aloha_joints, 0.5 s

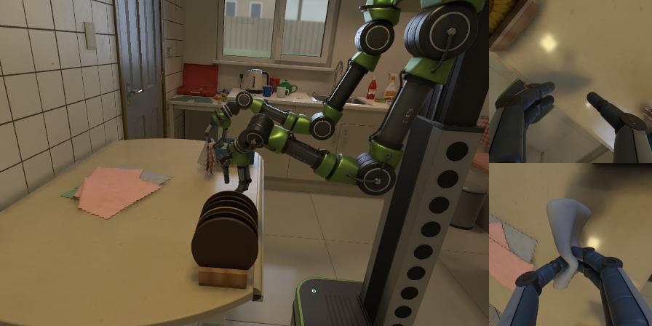R joints 6 16 94 18 -56 159, 678 -244 926, 26 5 -96, -94 -21 -26, 0, tips 0 -8 145, 12 7 146, -12 8 146. L joints -5 5 106 31 -74 140, 555 110 907, 10 -10 -99, 68 -72 14, 48, tips 0 34 146, 12 -32 147, -12 -32 147. Torso joints 656. Base. Camera 493 1019 1342, 3 -93 -36, -100 -6 6
[-0.093, 0.091, 1.857, 0.535, -1.289, 2.447, 0.38, 0.000, 0.034, 0.146, 0.012, -0.032, 0.147, -0.012, -0.032, 0.147, 0.104, 0.274, 1.632, 0.311, -0.986, 2.777, 0.00, 0.000, -0.008, 0.145, 0.012, 0.007, 0.146, -0.012, 0.008, 0.146, 0.656, 0.000, 0.000, 0.000]

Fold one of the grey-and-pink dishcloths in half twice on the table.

[-0.093, 0.091, 1.855, 0.535, -1.289, 2.447, 0.38, 0.000, 0.034, 0.146, 0.012, -0.032, 0.147, -0.012, -0.032, 0.147, 0.129, 0.153, 1.694, 0.442, -0.760, 2.672, 0.00, 0.000, 0.018, 0.130, 0.012, -0.013, 0.136, -0.012, -0.012, 0.136, 0.656, 0.000, 0.000, 0.000]
